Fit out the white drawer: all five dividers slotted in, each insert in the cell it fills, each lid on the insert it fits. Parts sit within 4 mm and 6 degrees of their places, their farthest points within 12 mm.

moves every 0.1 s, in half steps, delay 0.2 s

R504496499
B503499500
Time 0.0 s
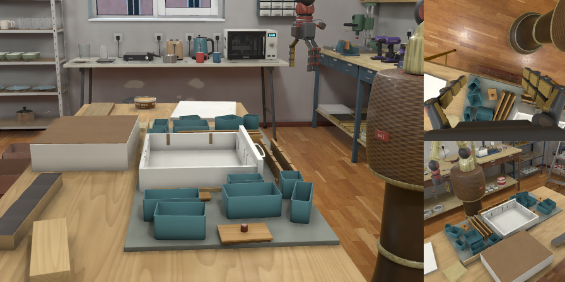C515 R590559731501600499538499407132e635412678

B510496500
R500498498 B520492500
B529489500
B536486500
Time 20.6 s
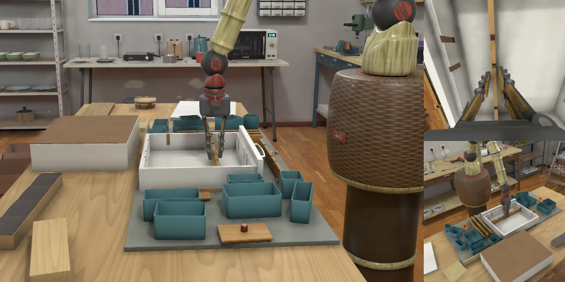C515 R503610621502600502400502494018e552446625

R504468499500470500500
R504472499500462500500
R506472499500460500500
R508472501500460500500
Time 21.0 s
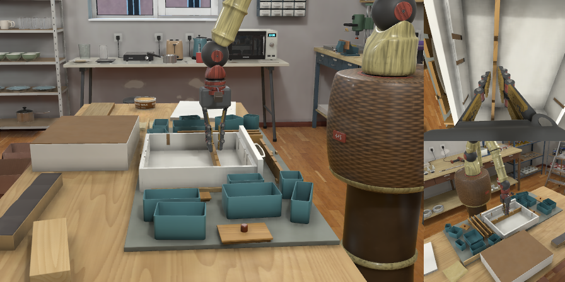C515 R503603621501600502402502480018e555441625

R510474500500462500500
R514474502500462500500
R514474500500460500500
R516476502500460500500
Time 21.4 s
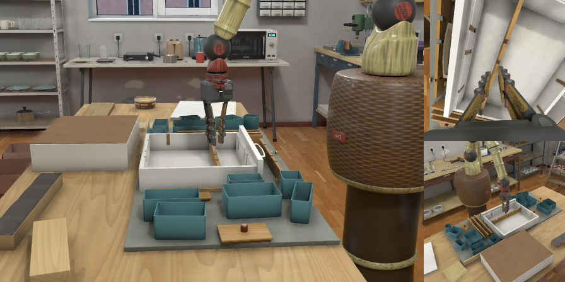C515 R505598621500600502412501453018e558437625

R518478501500460500500
R520480501500460500500
R522482501500462500500
R525484502500462500500
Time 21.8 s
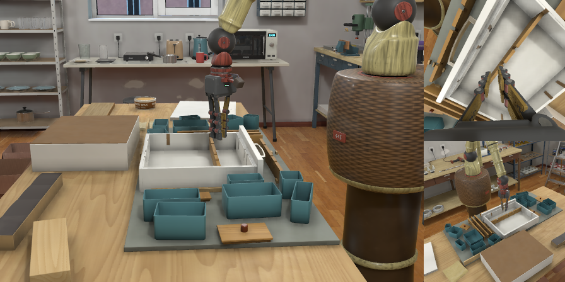C515 R508593622500600502429501429018e562432625

R525484502500460500500
R525486502500460500500
R526488500500462500500
R526490500500462500500
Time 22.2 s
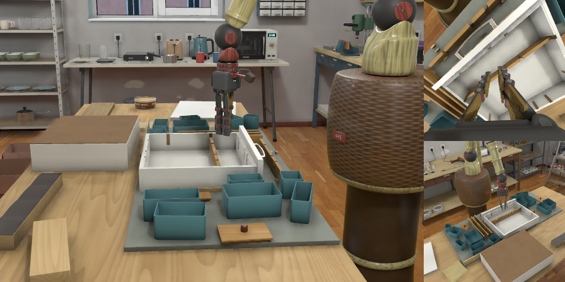C515 R512590622499600501452501412018e566429626

R527492502500460500500
R527494502500460500500
R529494502500462500500
R529496502500462498500
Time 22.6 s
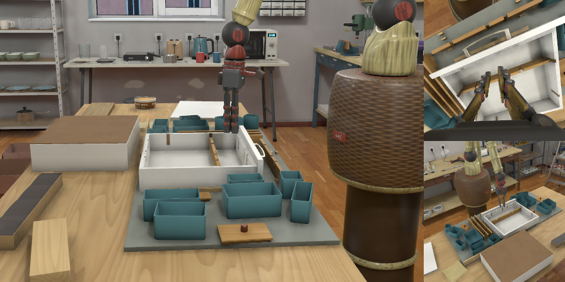C515 R517589622498600501479501402018e569427626

R527496502500460500500
R529500502500460500500
R529500502500460500500
R527498502500462500500
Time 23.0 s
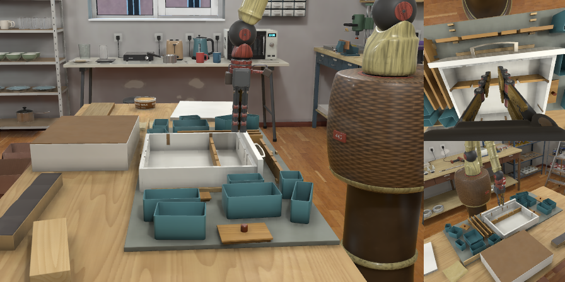C515 R523589622498600500507500400018e571425627

R527498502500462500500
R527502502502460498500
R527504502502460498500
R527504502500462500500
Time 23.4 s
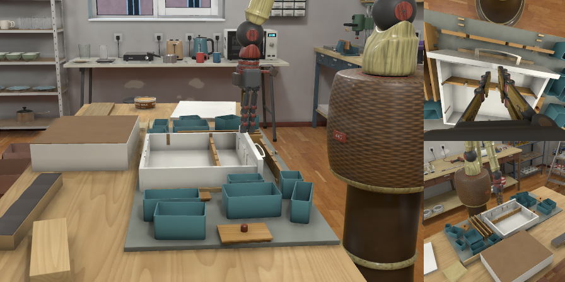C515 R528589622498600500535500406018e573424627

R527504502500462500500
R527504504500460500500
R527504502500460500500
R527506502500462500500
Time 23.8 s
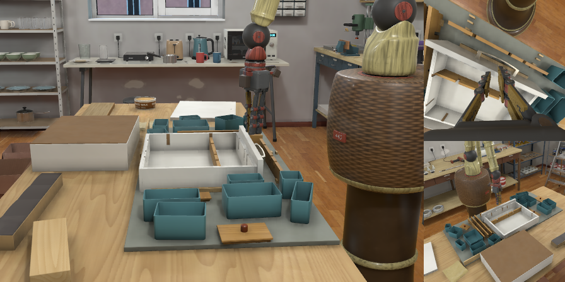C515 R533591623499600500560500420018e574424627

R527508502500462500500
R527508502500460500500
R525508502500460500500
R522510501500460498500
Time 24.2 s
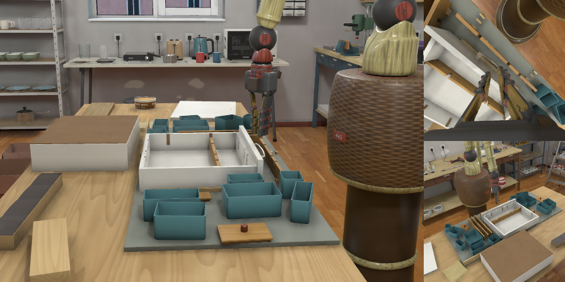C515 R538593623499600499580500440018e574424627

R522512501500460498500
R523512503500462500500
R521512503500462500500
R521514503500462500500
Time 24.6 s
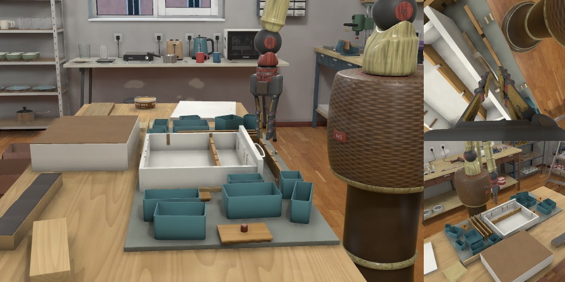C515 R543595623501600499594499465018e574426627

R518516501500462500500
R512516500500466500500
R508514501502472500500
R504510501502480500500
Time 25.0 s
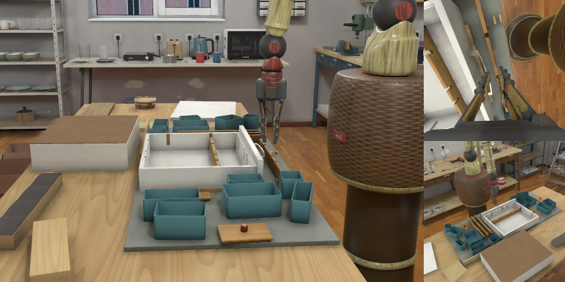C515 R547599623501600499600499492018e573429627

R502506502500486500500
hold
hold
R502496500
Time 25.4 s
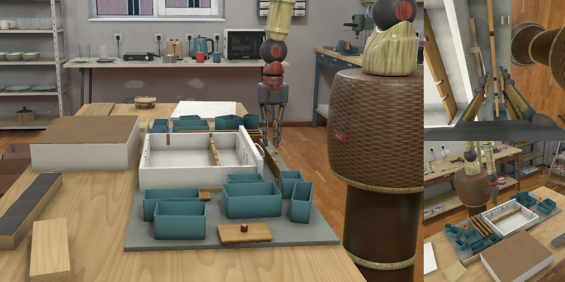C515 R547602624501600500600499506018e571430626

hold
R502502500
R502516502500498502500
R505530503
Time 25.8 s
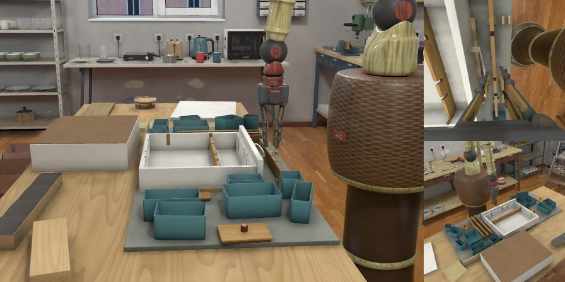C515 R547602623501600500600499505018e571430626

R504542501
R502540502
R502530502
R502516502
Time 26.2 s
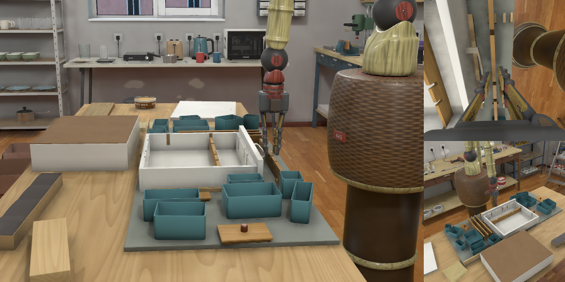C515 R548610624501600500600499506018e566437626

hold
hold
R500496500500498500482
hold
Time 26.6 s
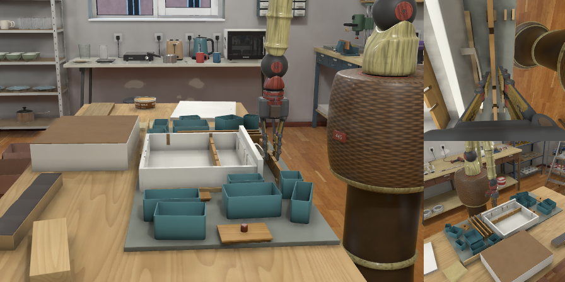C515 R548612624500600500600500506018e565439626

R502498500500500500500
R502498500
hold
hold
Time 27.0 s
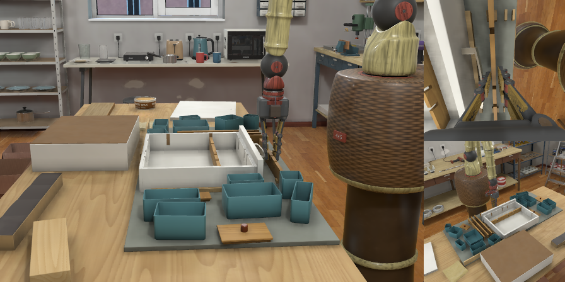C515 R547612624500600500600500507017e565439625

hold
hold
hold
hold
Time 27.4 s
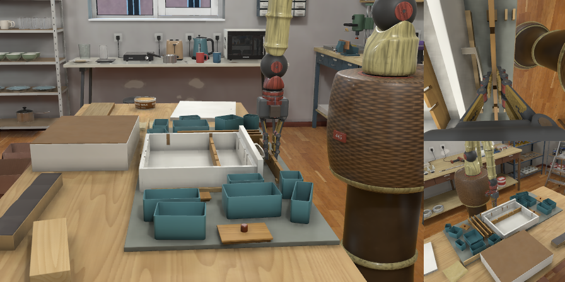C515 R547612624501600500600499507010e565439625

hold
hold
hold
R502480502
R502460502
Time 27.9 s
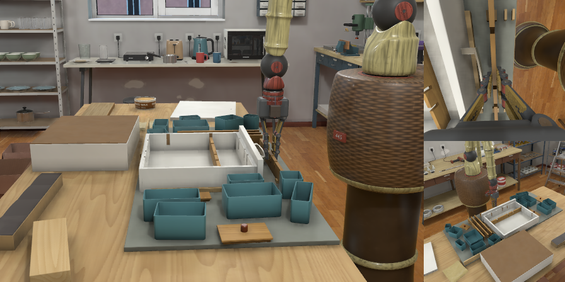C515 R547612624501600500600499506009e565439625

R500432500
R494412499
R473400498
R453404497
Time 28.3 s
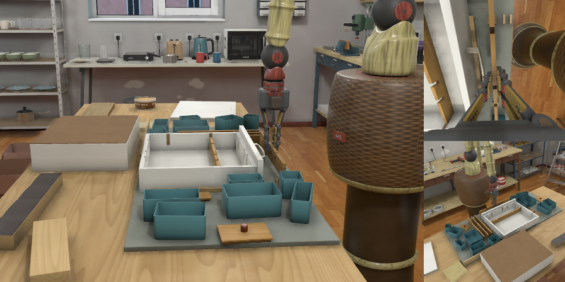C515 R547600624500600500600500507009e573429626

R428420495
R412440495
R400460495
R396474494
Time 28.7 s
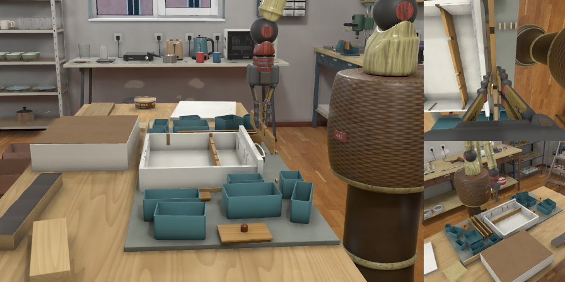C515 R534584623501600500600499507009e579420627

R394486494
R394492494
R396500494
R394506494
